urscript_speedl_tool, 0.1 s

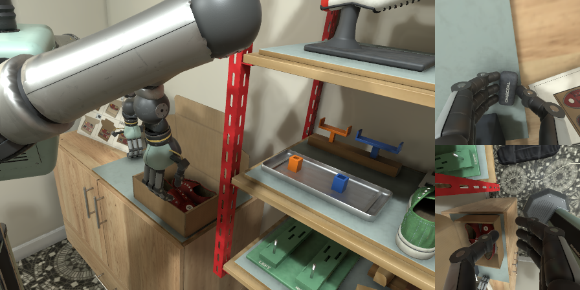R -93 457 668, 15 98 14, -66 20 -72, 28, tips 0 -24 144, 23 22 147, 0 22 146, -23 22 146. L -363 716 1320, 0 100 0, -52 0 85, 27, tips 0 23 144, 23 -21 146, 0 -21 146, -23 -22 146. Base. Camera 755, 3 44 90, 100 -6 0

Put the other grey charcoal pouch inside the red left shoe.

speedl(in_tool([0.000, 0.000, 0.000, 0.00, 0.00, 0.00]), a=5) # right
rq_move(197) # right
set_thumb([0.000, 0.000, 0.000]) # right
set_index([0.000, 0.000, 0.000]) # right
set_middle([0.000, 0.000, 0.000]) # right
set_ring([0.000, 0.000, 0.000]) # right
speedl(in_tool([0.004, -0.013, -0.135, -0.04, -0.01, 0.13]), a=5) # left
rq_move(231) # left
set_thumb([0.000, 0.000, 0.000]) # left
set_index([0.000, 0.000, 0.000]) # left
set_middle([0.000, 0.000, 0.000]) # left
set_ring([0.000, 0.000, 0.000]) # left
set_base([0.000, 0.000, 0.00])
